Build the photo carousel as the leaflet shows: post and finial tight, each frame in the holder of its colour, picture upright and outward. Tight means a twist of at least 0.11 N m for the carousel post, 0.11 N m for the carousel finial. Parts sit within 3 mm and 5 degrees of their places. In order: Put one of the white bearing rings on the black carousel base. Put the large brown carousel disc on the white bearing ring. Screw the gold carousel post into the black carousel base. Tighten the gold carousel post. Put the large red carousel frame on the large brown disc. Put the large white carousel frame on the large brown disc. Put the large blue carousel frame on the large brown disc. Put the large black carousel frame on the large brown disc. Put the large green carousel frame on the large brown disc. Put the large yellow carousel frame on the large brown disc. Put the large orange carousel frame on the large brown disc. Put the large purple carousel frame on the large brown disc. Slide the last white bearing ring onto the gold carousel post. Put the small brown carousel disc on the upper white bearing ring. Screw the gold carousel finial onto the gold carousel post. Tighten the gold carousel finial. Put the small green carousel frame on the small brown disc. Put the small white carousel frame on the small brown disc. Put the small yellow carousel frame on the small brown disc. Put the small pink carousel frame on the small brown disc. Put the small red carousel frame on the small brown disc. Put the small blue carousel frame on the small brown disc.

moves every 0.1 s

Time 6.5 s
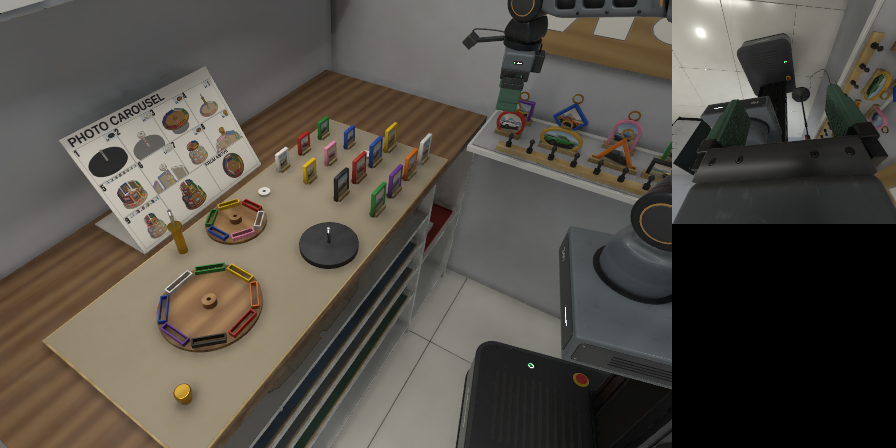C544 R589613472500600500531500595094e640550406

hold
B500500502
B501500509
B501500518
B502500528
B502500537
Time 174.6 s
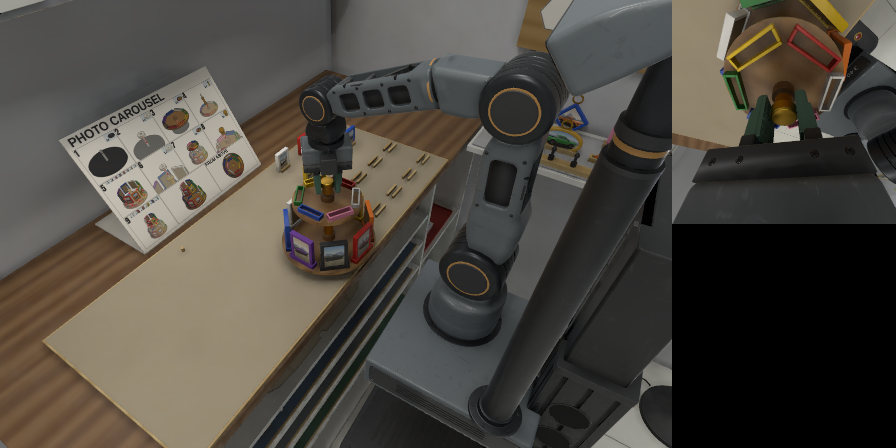C544 R493643433500600500600500504028e560569388

R500500500500558500500
R500500500500559500500
R500500500500558500500
R500500500500558500500
R500500500500558500500
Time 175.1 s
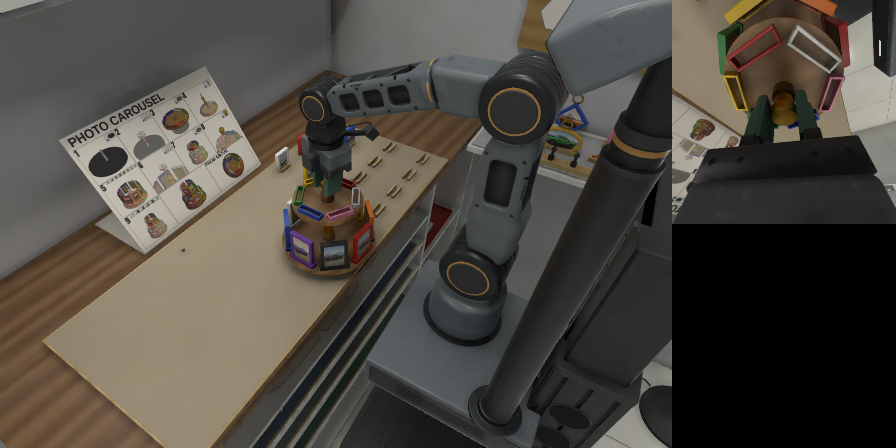C544 R493643433501600500553500415028e560569388

R500500500500558500500
R500500500500557500500
R500500500500547500500
R500500500500534500500
R500500500500518500500
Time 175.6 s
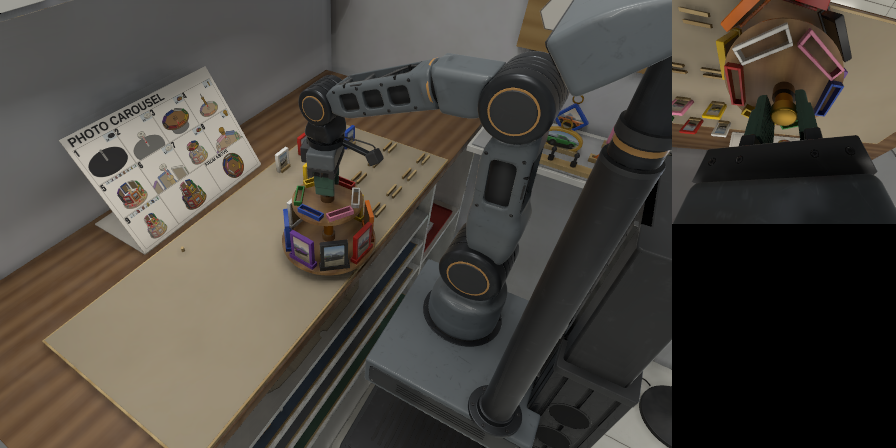C544 R493643433501600500475500403028e560569388

R500500500500507500500
hold
hold
R500500500500500500515
R500500500500500500510
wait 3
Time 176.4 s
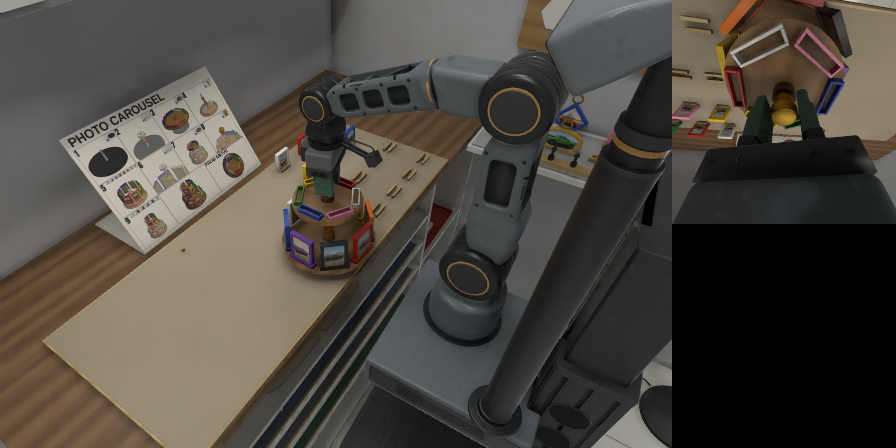C544 R493643433501600500473500404036e560569388

hold
R500500500500498500500
R500500500500489500500
R500500500500477500500
R500500500500463501500
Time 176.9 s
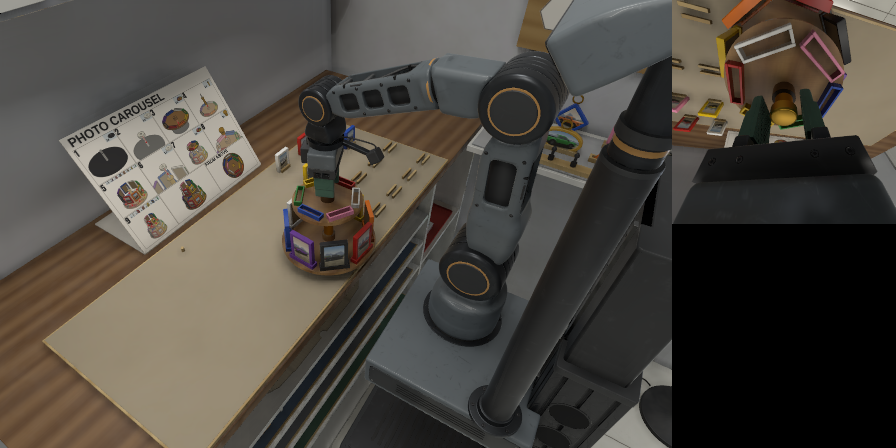C544 R493643433501600500488500401038e560569388

R500500500500453501500
R500500500500447500500
R500500500500445500500
R500500500500446500500
R500499500500447500500
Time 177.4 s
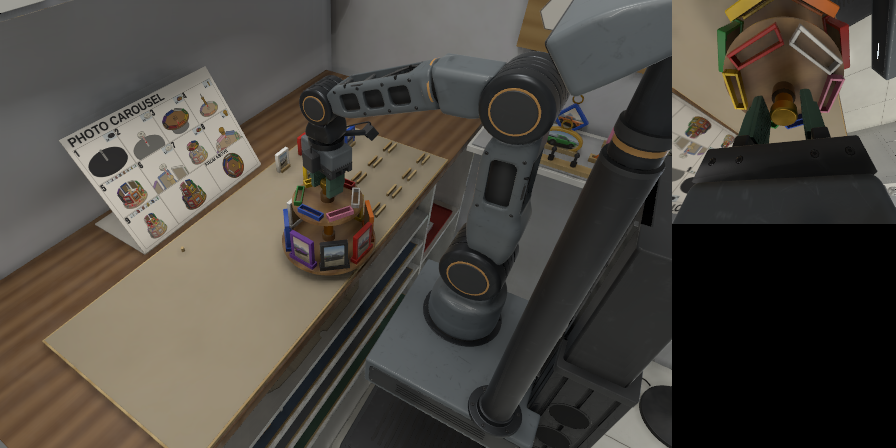C544 R493643433500600500572500430038e560569388

R500500500500446500500
R500500500500446500500
R500500501500446500500
R500500501500446500500
R500500500500446500500
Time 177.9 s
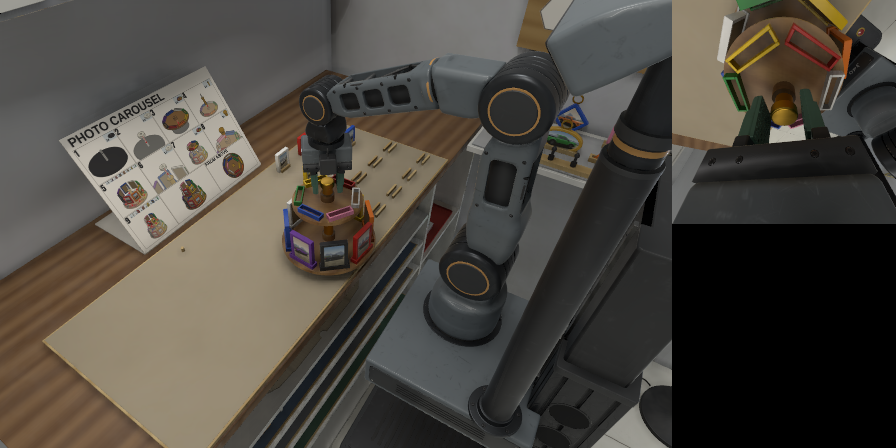C544 R493643433500600500598500520038e560569388

R500500500500445500500
R500500500500445500500
R500500500500447500500
R500500500500446501500
R500500500500446501500
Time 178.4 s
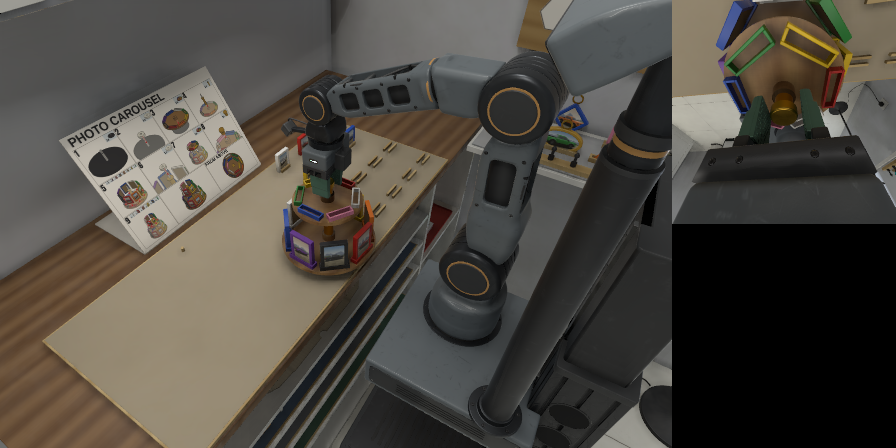C544 R493643433500600500539500592038e560569388

R500500500501446500500
R500500500501447500500
R500500500500446500500
R500500500500445500500
R500500500500446500500
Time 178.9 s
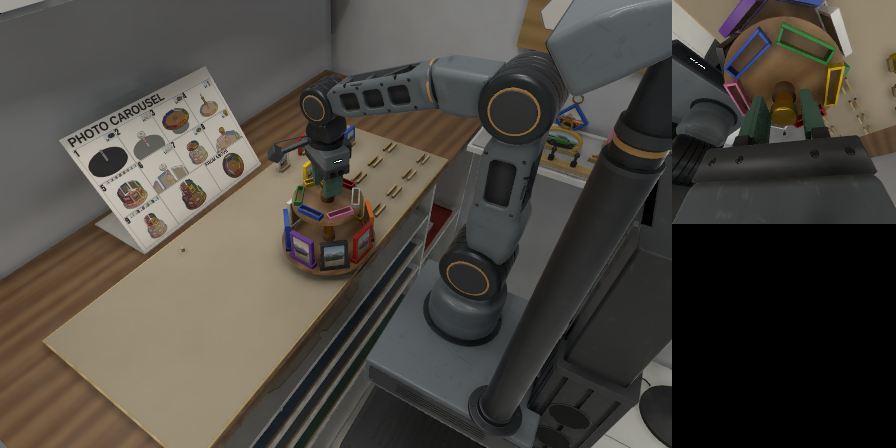C544 R493643433500600500445500584038e560569388

R500500500500446500500
R500500500500447500500
R500500500500447500500
R500500500500446500500
R500500500500447501500
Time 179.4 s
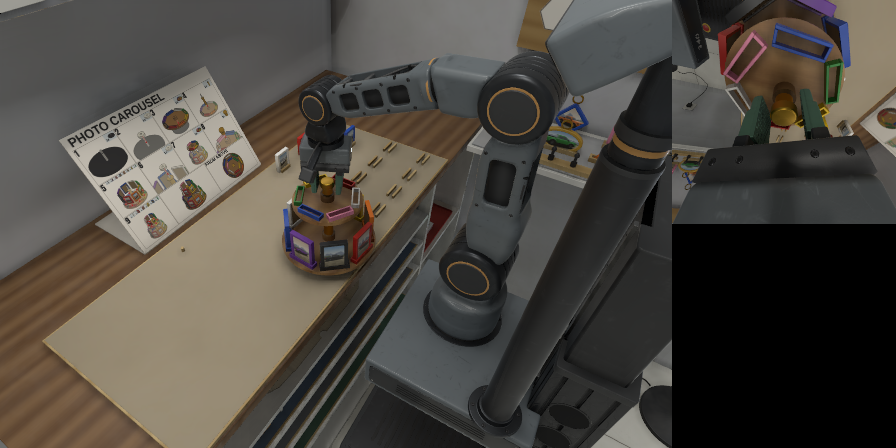C544 R493643433501600500400501502038e560569388

R500500500500457501500
R501499500500468500486
R500499500501483500500
R500500500
hold
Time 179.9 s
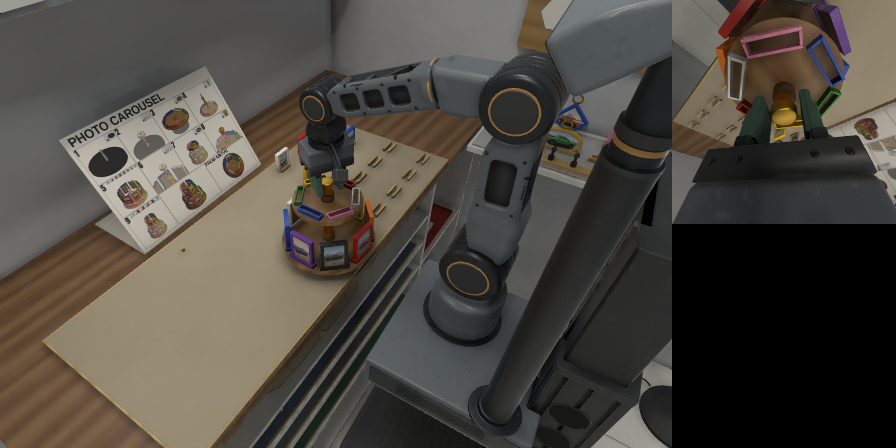C544 R493643433500600500411500455032e560569388

hold
hold
R500500501500502500500
R500500501500512500495
R500500500500524500500
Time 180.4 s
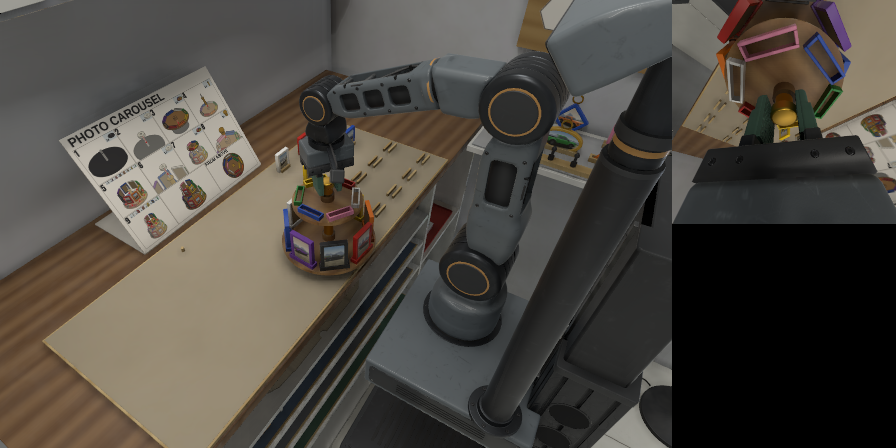C544 R493643433500600500406500465028e560569388

R500500500500539500500
R500500500499551500500
R500500501499557500500
R500500501500558500500
R500500500500559500500
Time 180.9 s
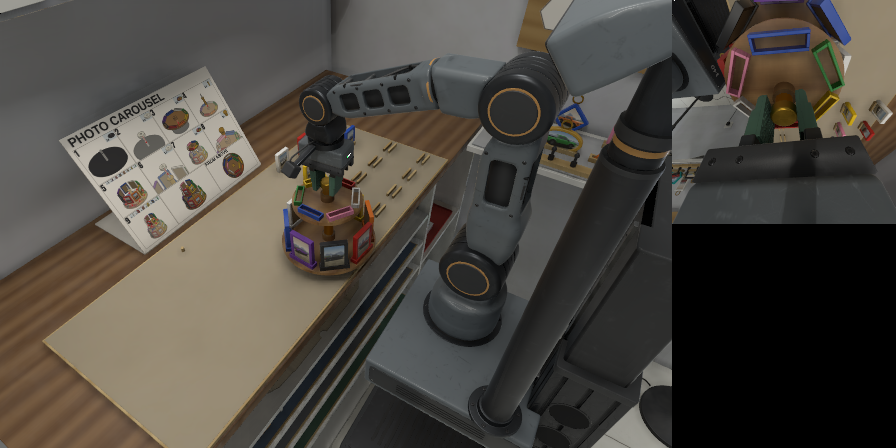C544 R493643433500600500417500555028e560569388

R500500500500558500500
R500500500500557500500
R501500500500559500500
R501500500499558500500
R501500500499558500500
